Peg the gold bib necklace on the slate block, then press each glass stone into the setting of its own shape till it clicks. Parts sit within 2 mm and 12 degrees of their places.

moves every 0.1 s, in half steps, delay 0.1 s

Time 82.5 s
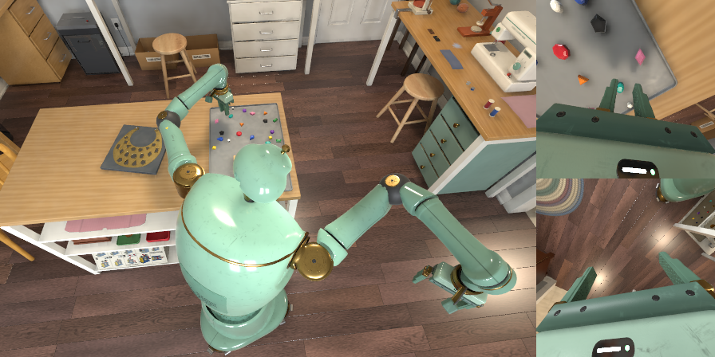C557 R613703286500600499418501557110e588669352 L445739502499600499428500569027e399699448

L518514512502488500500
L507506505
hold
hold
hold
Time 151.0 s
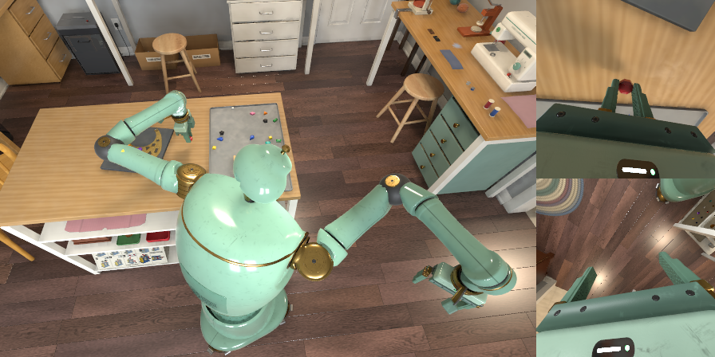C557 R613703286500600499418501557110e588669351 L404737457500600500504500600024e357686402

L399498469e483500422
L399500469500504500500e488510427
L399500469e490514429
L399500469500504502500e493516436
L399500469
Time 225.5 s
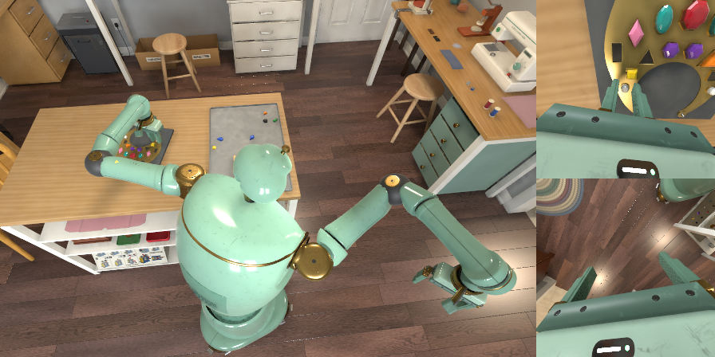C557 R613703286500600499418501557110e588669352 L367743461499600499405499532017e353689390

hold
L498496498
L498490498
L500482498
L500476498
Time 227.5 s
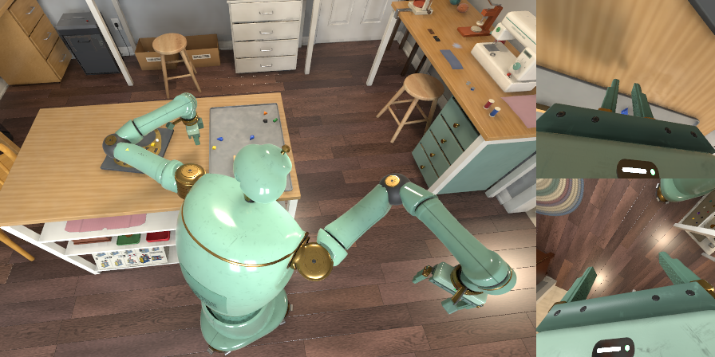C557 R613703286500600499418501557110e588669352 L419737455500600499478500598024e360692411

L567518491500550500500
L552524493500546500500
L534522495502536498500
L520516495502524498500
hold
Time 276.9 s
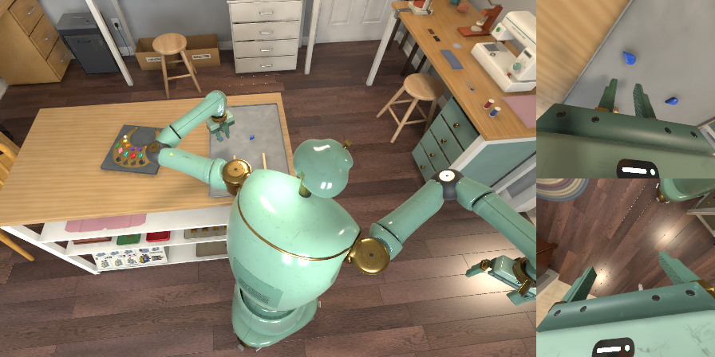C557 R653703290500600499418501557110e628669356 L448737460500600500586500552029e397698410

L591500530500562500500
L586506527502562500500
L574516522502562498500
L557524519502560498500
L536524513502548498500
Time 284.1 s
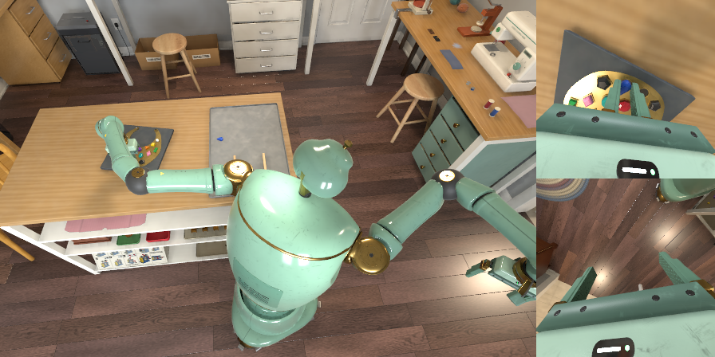C557 R653703290500600499418501557110e628669355 L349742428499600497401498487018e393688371

L500508500
hold
hold
L498500500500500500500
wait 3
L500500500500500500515
L500500500500500500505
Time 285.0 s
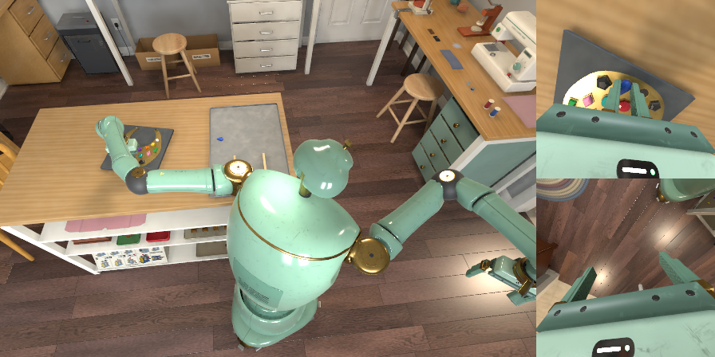C557 R653703290500600499418501557110e628669355 L348742428499600497401498487018e393688371

hold
hold
L500498498
L500492498
L500486498
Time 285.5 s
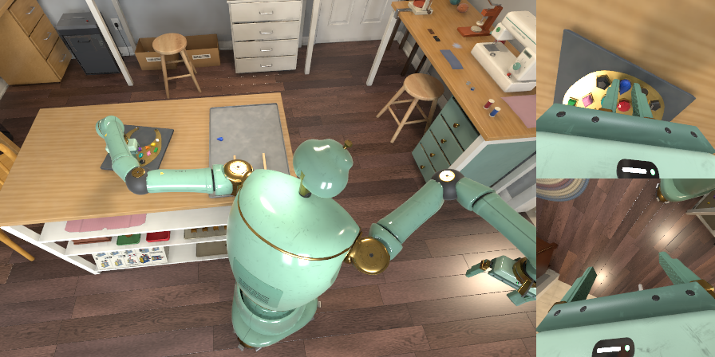C557 R653703290500600499418501557110e628669355 L349742428499600497401498487023e393688371

L500482498
L506480501500498498506
L523484507500492498500
L543488516500484500500
L560490524500474500500
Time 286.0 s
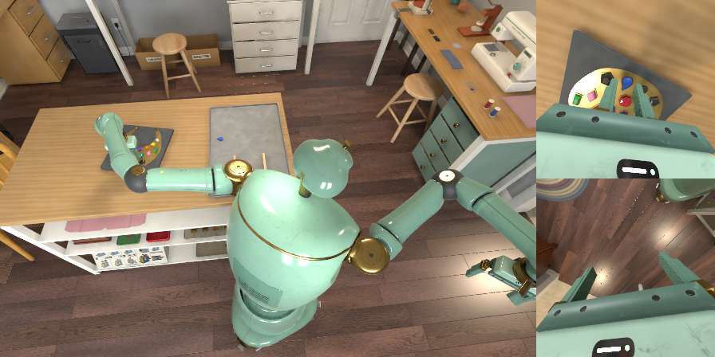C557 R653703290500600499418501557110e628669355 L350738429499600497401499485029e393685371

L575494530500468500500
L589498534502466498500e508470497
L598498537502466498500e508470503
L598498539502468498500e510466511
L600498539502468498500e509462521
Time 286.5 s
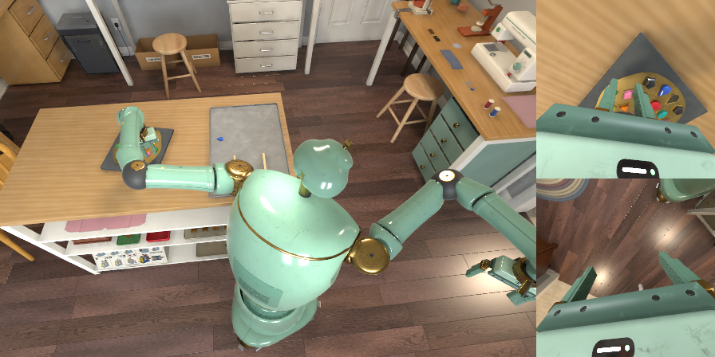C557 R653703290500600499418501557110e628669356 L373737438499600498410498456029e396674371

L600498539500466498500e510464527
L598498539500466498500e510466533
L598498539502466498500e511468539
L600498539502466498500e512468543
L600498539502468498500e513472551
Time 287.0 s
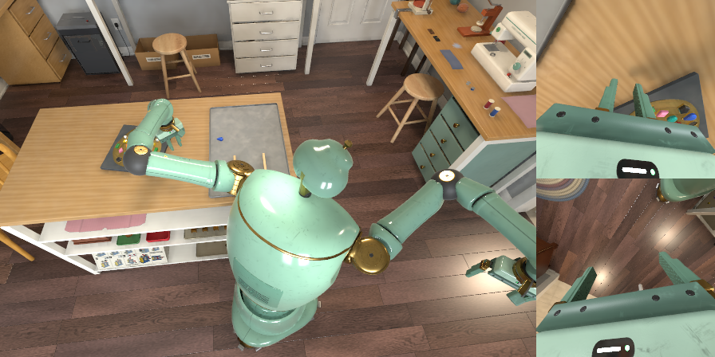C557 R653703290500600499418501557110e628669356 L396737448499600498425498433029e398666377

L598498541502468498500e516474556
L598498541502466498500e518478560
L598500539500466498500e519480564
L596502538500466498500e521484566
L587506535502466498500e521490564
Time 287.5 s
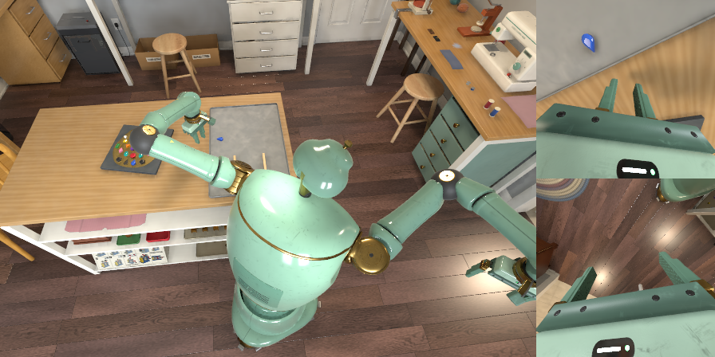C557 R653703290500600499418501557110e628669355 L424737459499600498452498413029e404658396

L575518530502468498500e518498556
L556524523502470498500e515504548
L538524515502476498500
L521516509502484498500
L511508505502492498500
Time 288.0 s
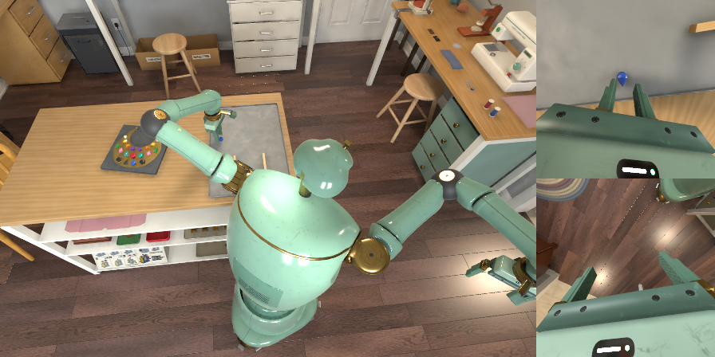C557 R653703290500600499418501557110e628669356 L439742465500600499474499403029e407658406

L502502502
hold
hold
L498504502500502502500
L497508504
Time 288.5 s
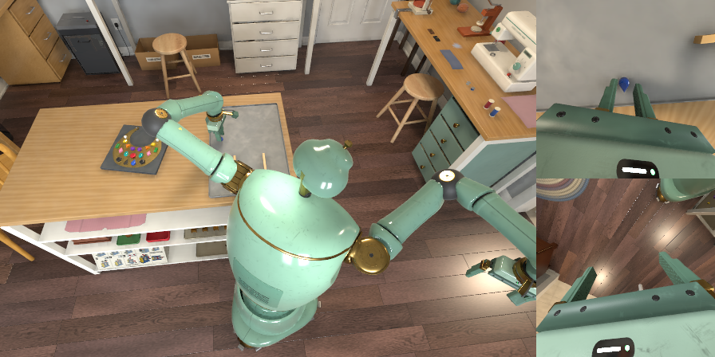C557 R653703290500600499418501557110e628669355 L440743466501600500478500402029e407659408

L499512504
L498514500
L500512500
L500508500500500500481
L500504500
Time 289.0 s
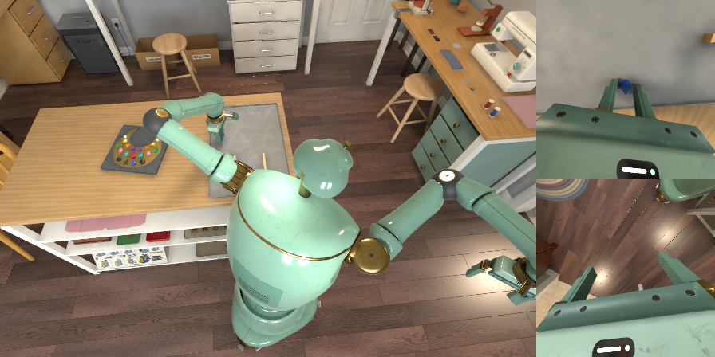C557 R653703290500600499418501557110e628669355 L440746467500600500477500403029e407660409

hold
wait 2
L498494498
L498486498
L500476498
L498472498
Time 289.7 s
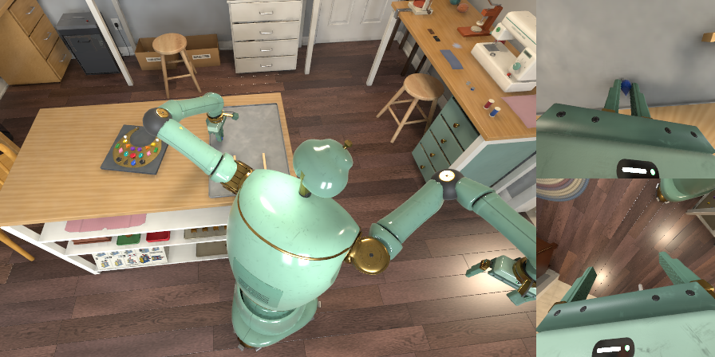C557 R653703290500600499418501557110e628669355 L440745467500600500477500403018e408659409

L483468494500508500500
L466468486500518500500
L445472479500530500500
L428478473500538502500e474512443
L415488469500542502500
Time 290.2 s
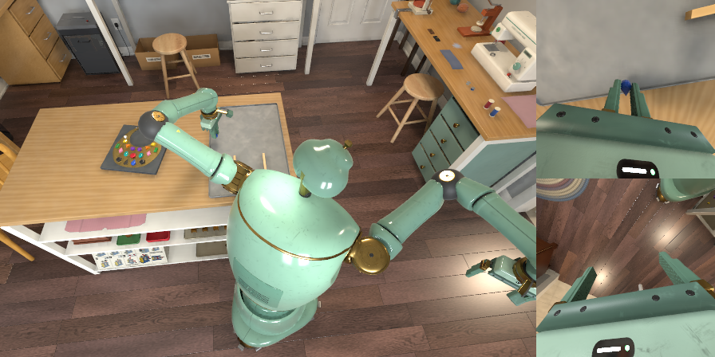C557 R653703290500600499418501557110e628669355 L432737463500600500462500408018e404658398

L409496466500544502500
L402500465500544502500
L402500465500542502500
L402500465500542502500e481534448
L402500465500544502500e481538452
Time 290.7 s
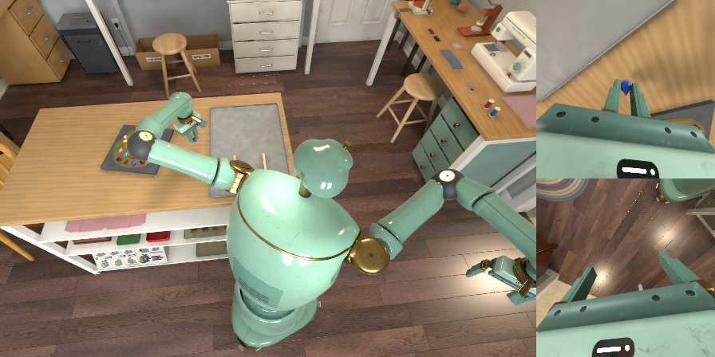C557 R653703290500600499418501557110e628669355 L410736455500600500432501427018e400663385

L402500465498544502500e484538460
L402500465498542502500e487536465
L402500465500542502500e490538469
L400500465501544504500e491538475
L400500465501544504500e489540481
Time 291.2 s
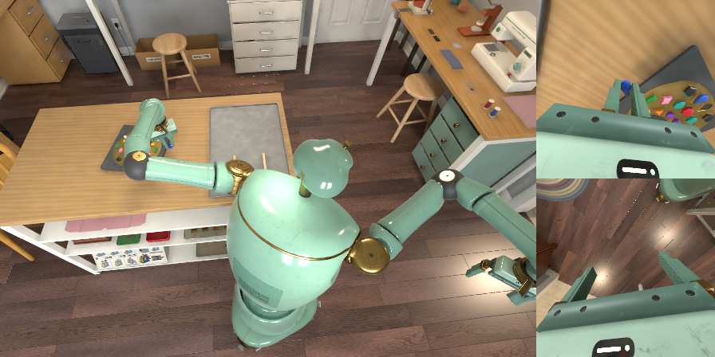C557 R653703290500600499418501557110e628669355 L385736446501600500409501459018e396673374

L400498465500542502500e490540489
L400498465500542502500e492538497
L400498465501542504500e491538507
L402500465499544504500
L407502468499544504500
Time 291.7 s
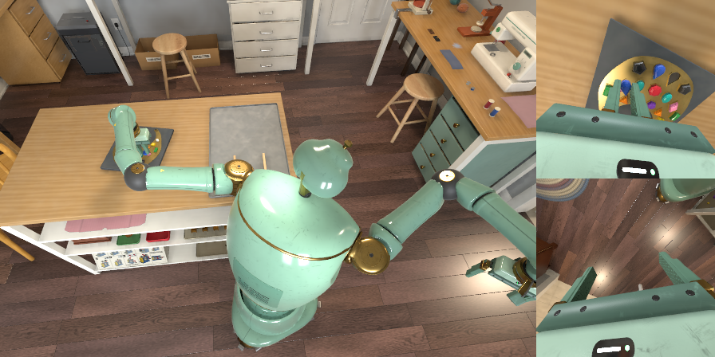C557 R653703290500600499418501557110e628669355 L359736436501600500400501497018e393684372

L420504474501542504500
L437508478501540504500
L455508484501534504500
L473508492501526504500
L486504498
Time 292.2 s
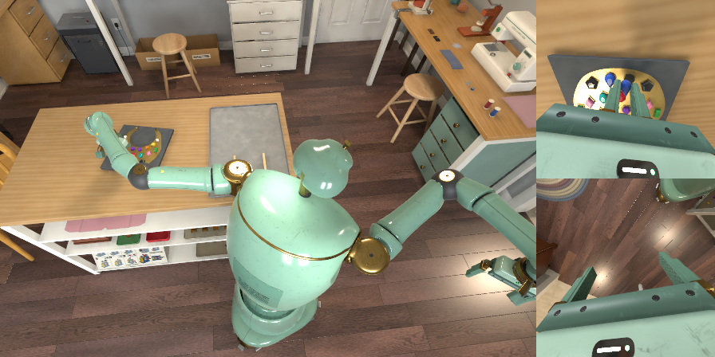C557 R653703290500600499418501557110e628669355 L341738429501600500406501533018e392691378

hold
L500498500500500500500
hold
hold
L502500500498500500500
L502500500496502503500
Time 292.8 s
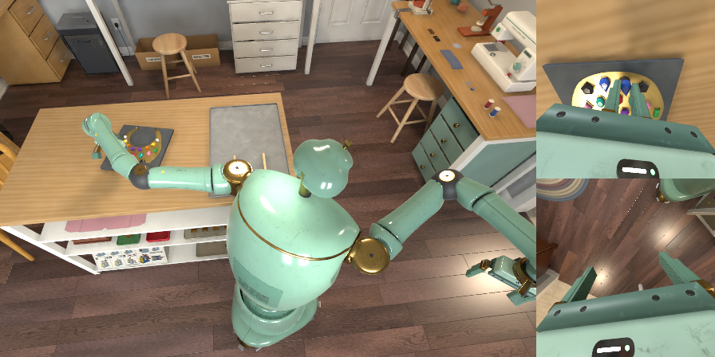C557 R653703290500600499418501557110e628669355 L339738429500600500408500539018e392692379

L504502499496502503500
L504502499496500501500
L502506500
L500510500
L500510500
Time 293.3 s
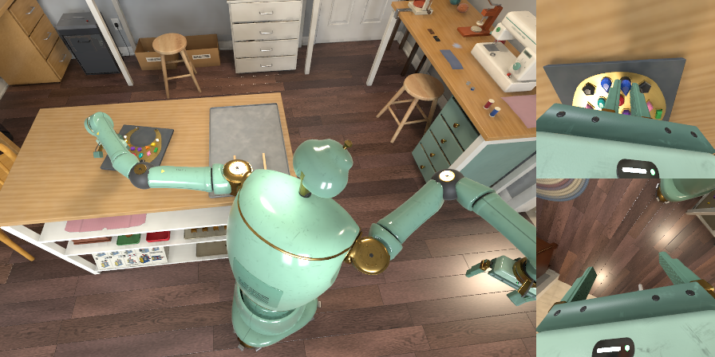C557 R653703290500600499418501557110e628669355 L340739429499600497408500539018e392692379

L500508498
L500508498
L500508498
L500508500
L500510500
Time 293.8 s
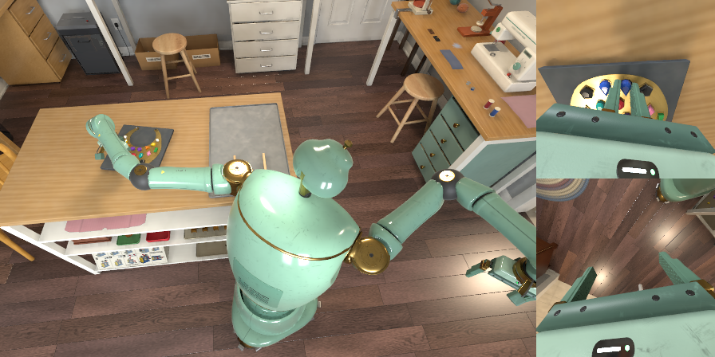C557 R653703290500600499418501557110e628669355 L340742429499600497408500539018e392694379

hold
L500506500500500500500
hold
hold
L498500500500500500500
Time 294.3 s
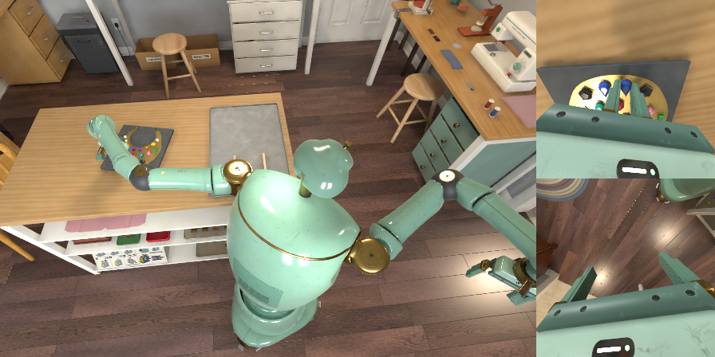C557 R653703290500600499418501557110e628669356 L340742429498600497408499539018e392694378

hold
hold
L500500500
L500500500500500500515
L500500500500500500505
hold
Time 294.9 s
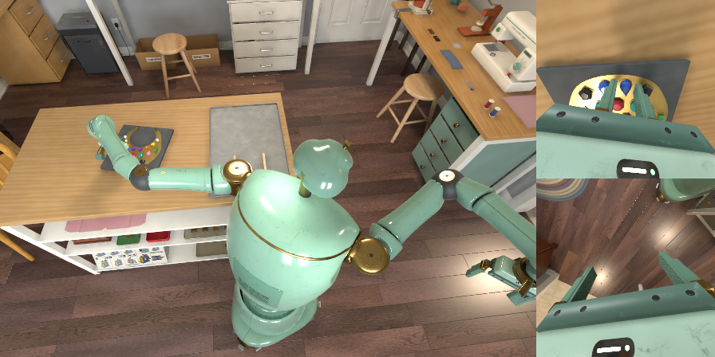C557 R653703290500600499418501557110e628669355 L340742429498600497408499539031e392694379

L500496498
L500488498
L502482498500500498500
L502480500
L500480500
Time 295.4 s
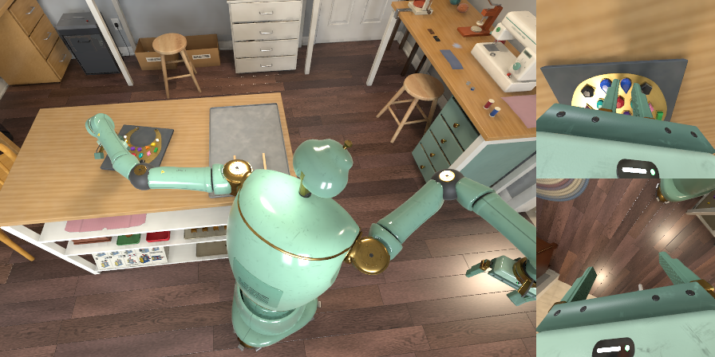C557 R653703290500600499418501557110e628669355 L340739429499600497408500539023e392692379

L498478500
L498484500
hold
hold
L500500498
B496504500
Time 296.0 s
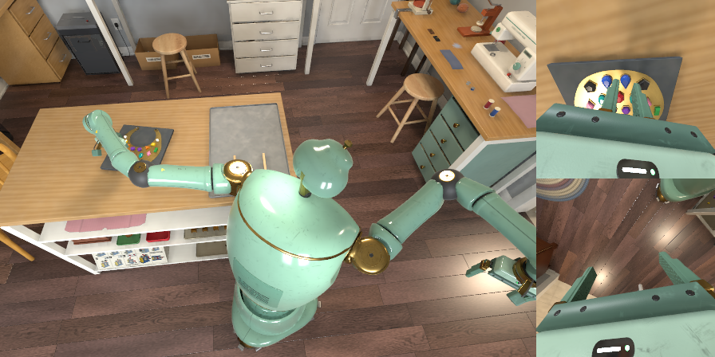C557 R653703290500600499418501557110e628669355 L340736429499600497408500539023e392690380

B490512500
L496502499500500500500 B483520500
B479524500
B480523500
B486516500
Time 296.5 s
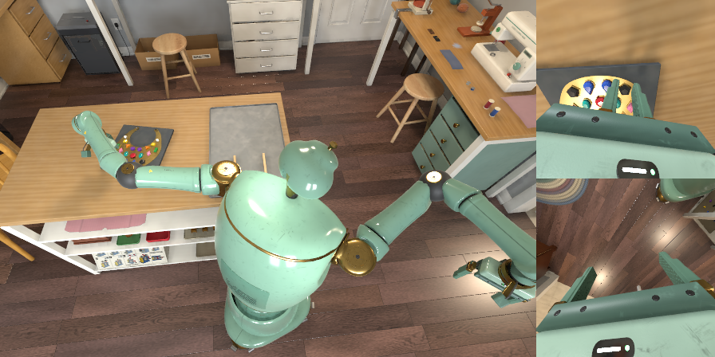C557 R642702289500600499418501557110e618669354 L329737428499600497408500539023e382690378

B494508500
hold
hold
hold
L498500498500502500477
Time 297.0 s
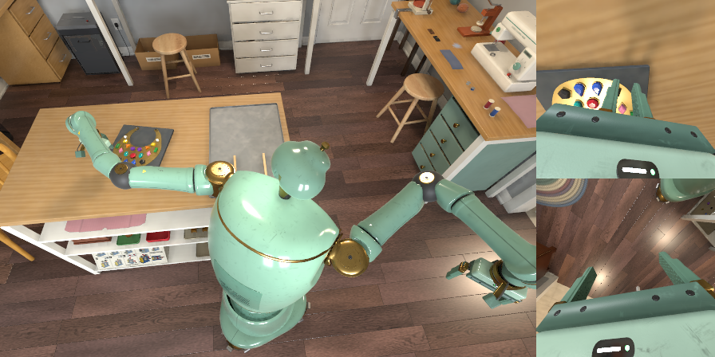C557 R638703289500600499418501557110e613669354 L325736428498600497408500539023e377690378

L500502502500514500500
L501502506500530500500
L499504508500550498500
L499506508502562498500
L499504510502570500500
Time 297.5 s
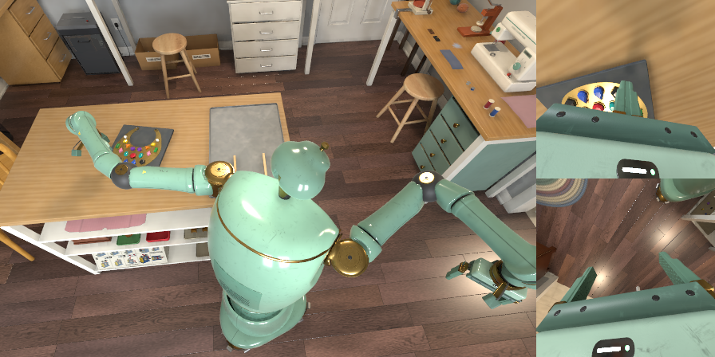C557 R638703289500600499418501557110e613669354 L325737429499600497422501562000e377692379

L500502512502570500500
L500502512502570500500
L498502512502570500500
L499502510502572500500e500524518
L499504508500568502500
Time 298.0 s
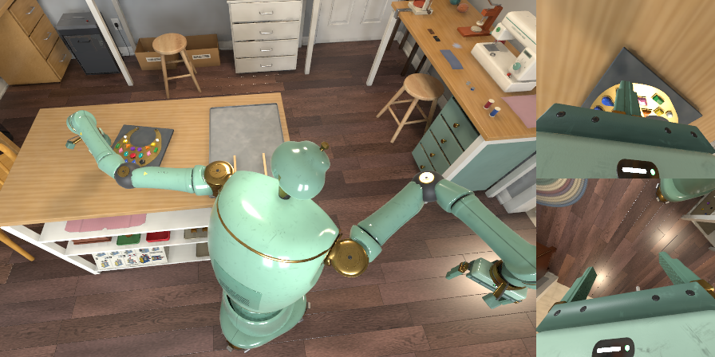C557 R638703289500600499418501557110e613669354 L325738432500600500482500598000e377698384

L499504504500556502500
L498502502500542500500
L500500500502522500500
L500500500
hold
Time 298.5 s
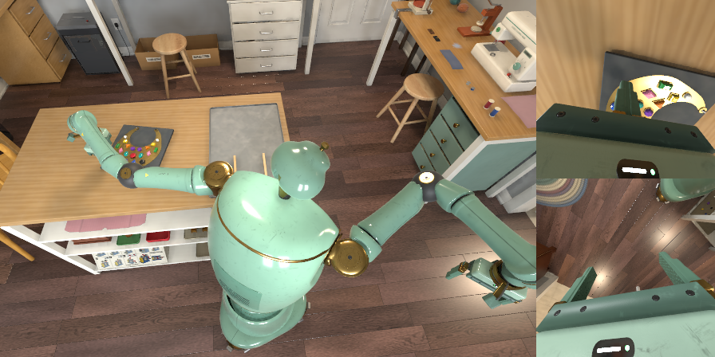C557 R638703289500600499418501557110e613669354 L325739433500600500513500599000e377701385

hold
L502510502
L502520502
L502522502
L502516500498500500500
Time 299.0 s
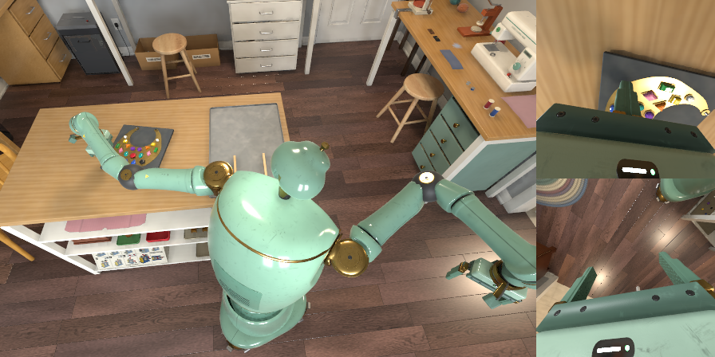C557 R638703289500600499418501557110e613669354 L325742433500600500513500599000e377703384

L504508497
L506502497
L506498499
L506498499
L506498499
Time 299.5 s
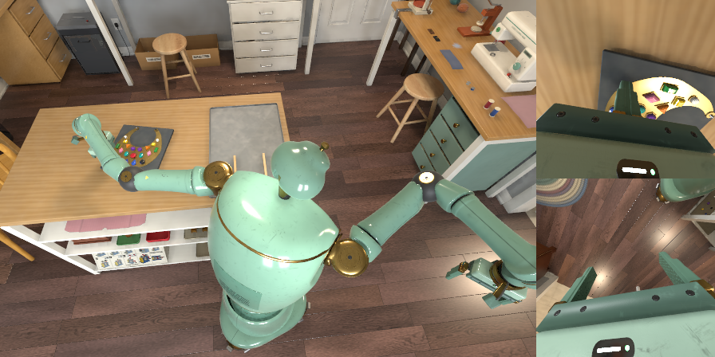C557 R638703289500600499418501557110e613669354 L326743433500600500513500599000e377703383

hold
L502500498
hold
L498500500
L494498501
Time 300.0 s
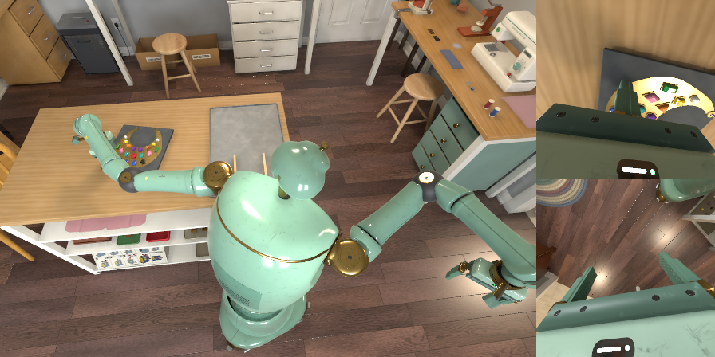C557 R638703289500600499418501557110e613669354 L327743433500600500513500599000e377704382

L494498501
hold
hold
hold
L500494500
L498486500
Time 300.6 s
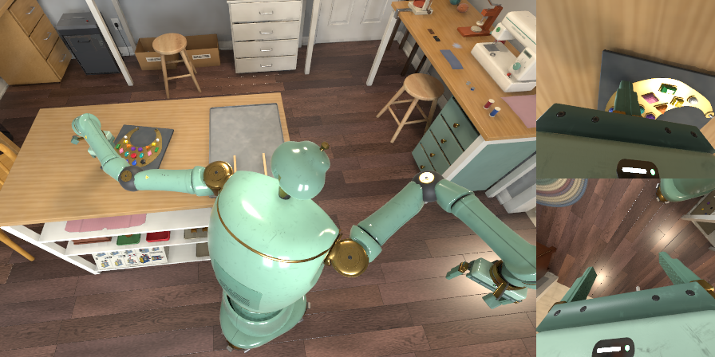C557 R638703289500600499418501557110e613669354 L326743433500600500513500599000e377703384

L498480498
L500478498
L502478500
L506480497500500500540
L513476494500500500540
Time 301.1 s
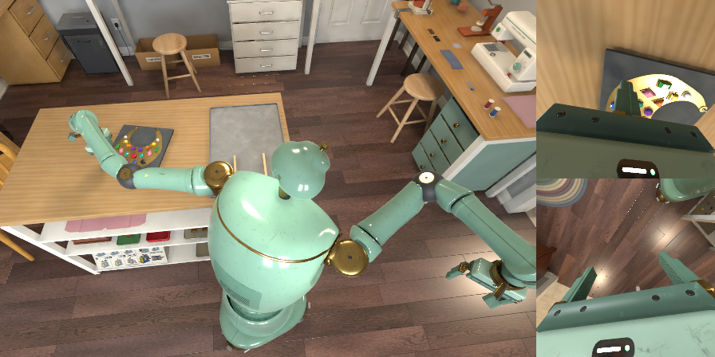C557 R638703289500600499418501557110e613669354 L326738433500600500513500599001e377700384

L523470489500500500540
L540466481500500498540
L557464474500500498540
L576464466500500498530e506478425
L588466462
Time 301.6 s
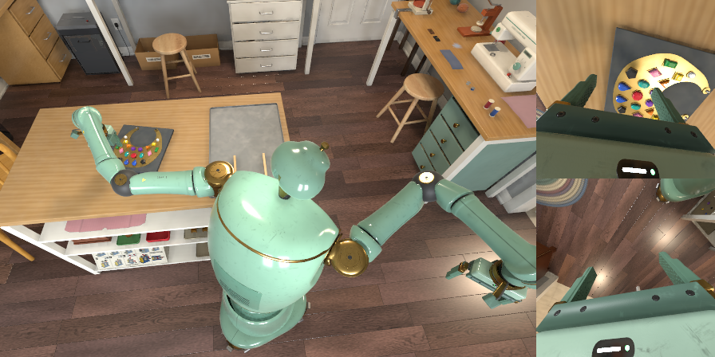C557 R638703289500600499418501557110e613669354 L336730429499600500513500599109e377696374

L586470462
L576476468
L557484474e513484458
L536490483e505508479
L517496492e499514496
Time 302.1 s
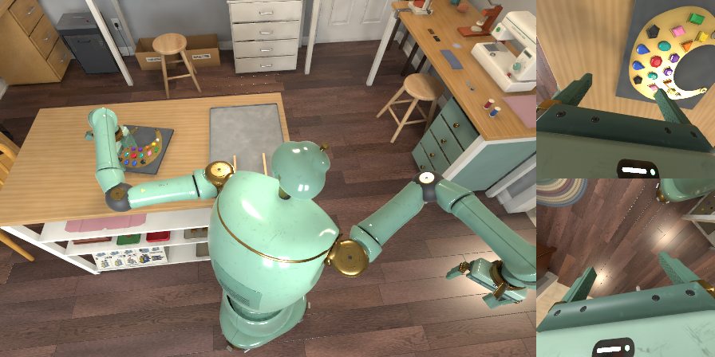C557 R638703289500600499418501557110e613669354 L355723421499600500513500599110e380690356

Le498508502
hold
hold
L508520511500500500460
L517544522500500500460
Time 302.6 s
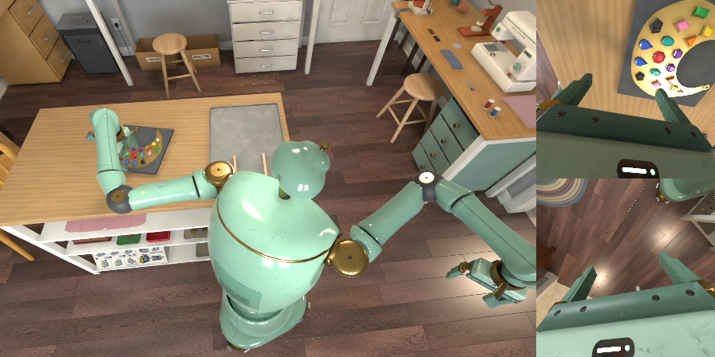C557 R638703289500600499418501557110e613669354 L356723421500600500513500599109e380691356

L527558537500500500460
L534558546500498500460e492544529
L541544553500498500460
L544526559502500500470
L544512559502500500500
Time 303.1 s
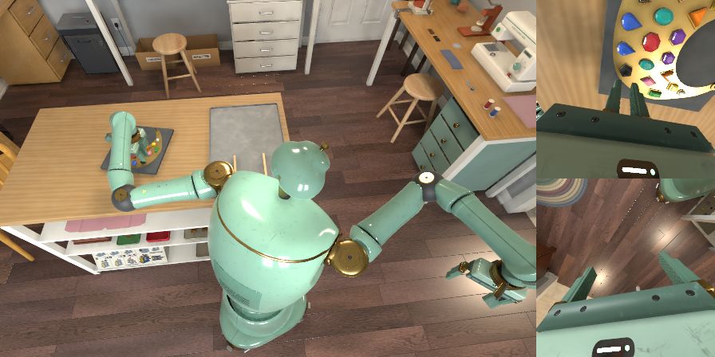C557 R638703289500600499418501557110e613669354 L364737432500600499512501599001e378700362

L544504557e493498549
L537502548
L529504538
L520504526500498498500
L512504515
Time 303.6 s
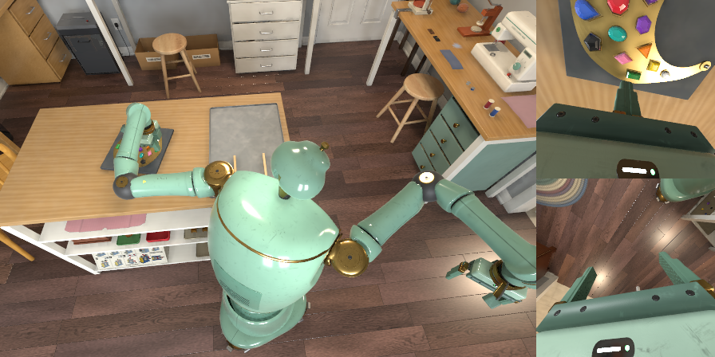C557 R638703289500600499418501557110e613669354 L374739445500600500512500599000e377699373

L505502507
hold
hold
hold
L498506498
L498514500502502502500
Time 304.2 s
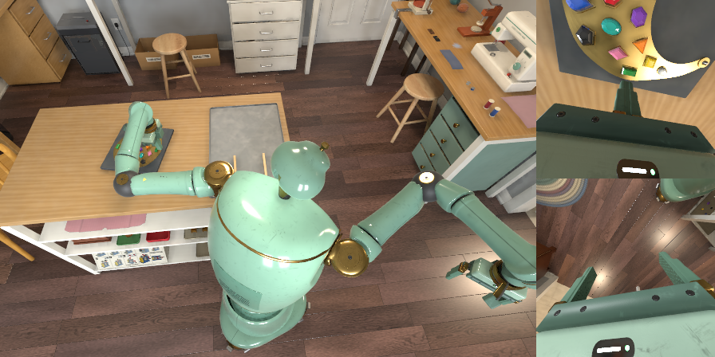C557 R638703289500600499418501557110e613669354 L375739446501600500511500599000e377699375

L498518500
L498514500
L496508501
L494502501
L492500501e501508504
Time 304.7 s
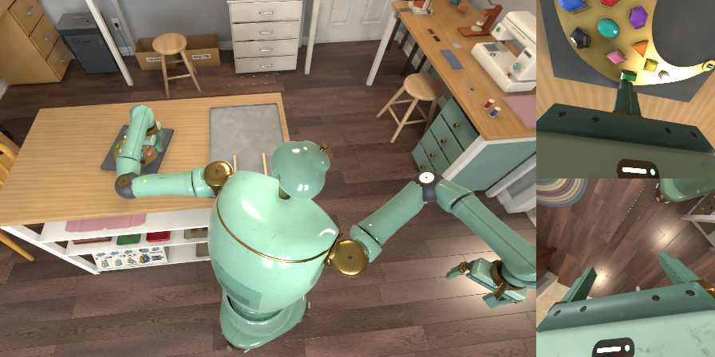C557 R638703289500600499418501557110e613669354 L374743447500600500512500599000e377702375

L492498499
hold
L494500499
hold
L498500500
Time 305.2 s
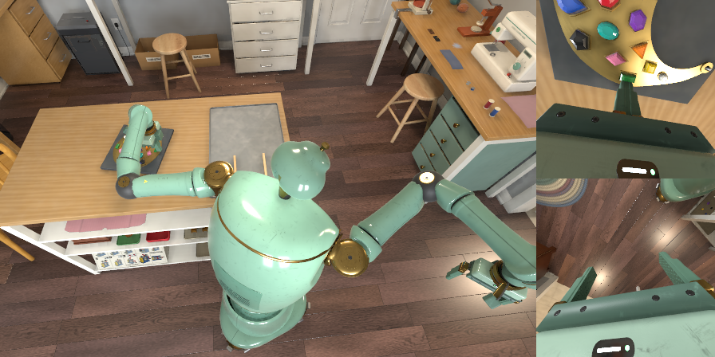C557 R638703289500600499418501557110e613669354 L373743447500600501512499599000e377703375

L502500500
L506500499
hold
L504498497
hold
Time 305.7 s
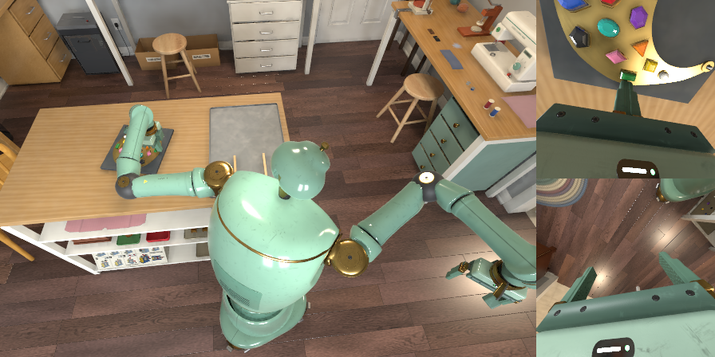C557 R638703289500600499418501557110e613669354 L374743447500600501512500599000e377702375

L500500500
L500500500
L500494500
L500486500
L500482500
L500480498
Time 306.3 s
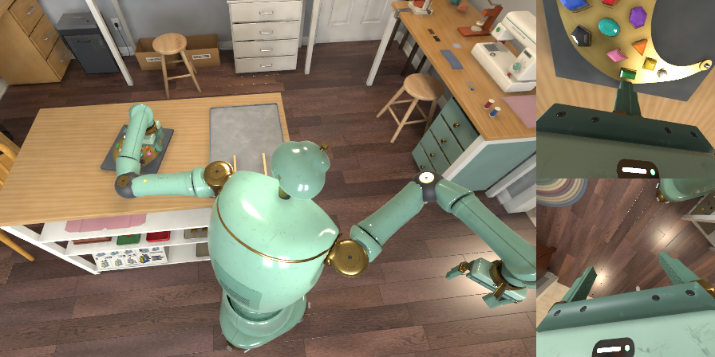C557 R638703289500600499418501557110e613669354 L374741447500600501512499599000e377701375

L500480498
L503480496500500500540
L509476491500500500540
L518470483500500500540e500482488
L530466472498500500540e501478480
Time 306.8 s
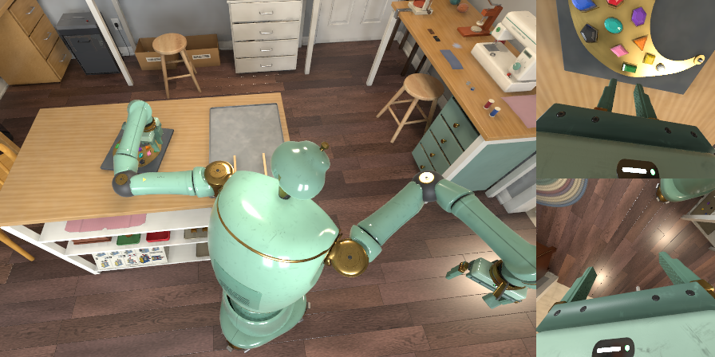C557 R638703289500600499418501557110e613669354 L376734445500600501512499599040e377696374

L543464462500500500540
L556464450500500498540
L565464443
L563470443e514464456
L556476450e513476462
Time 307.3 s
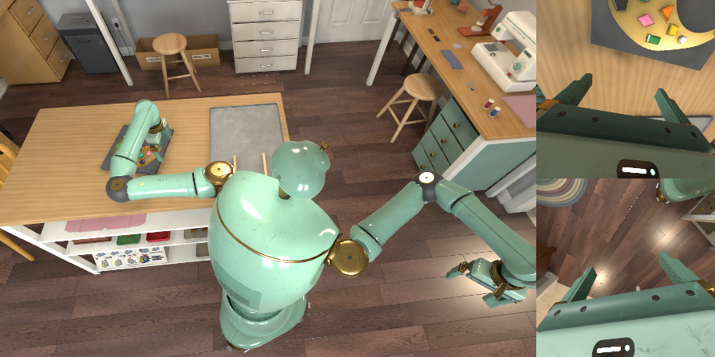C557 R638703289500600499418501557110e613669354 L389726434499600501512499599110e378689365

L544484464e511482474
L527490476498500498500e506486483
L512496486
hold
L502500500
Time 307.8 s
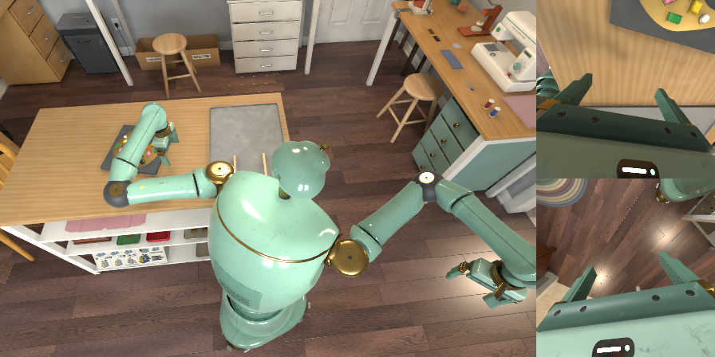C557 R638703289500600499418501557110e613669354 L397723427500600500512500599110e380685358

hold
hold
hold
hold
hold
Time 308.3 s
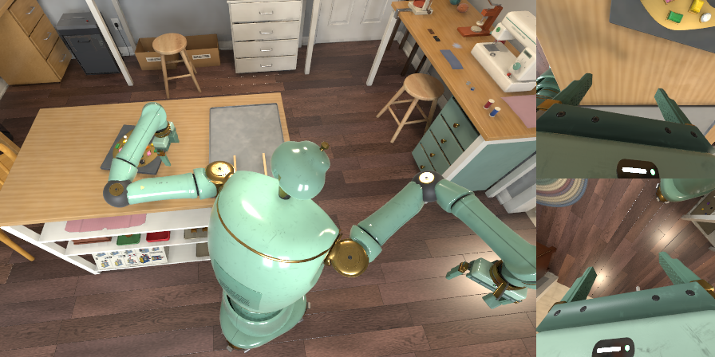C557 R638703289500600499418501557110e613669354 L397723427500600500512500599110e380685358

hold
hold
hold
hold
hold
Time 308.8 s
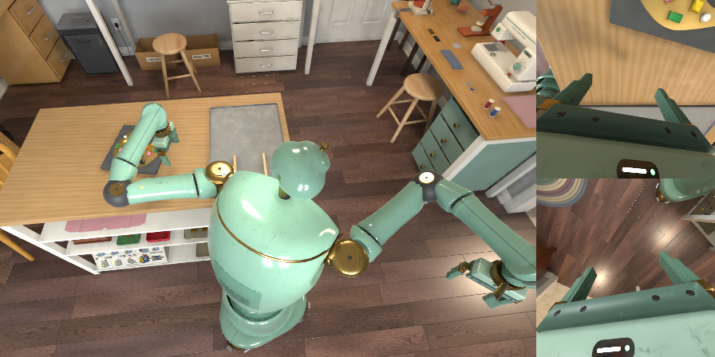C557 R638703289500600499418501557110e613669354 L397723427500600500512500599110e380685358

done
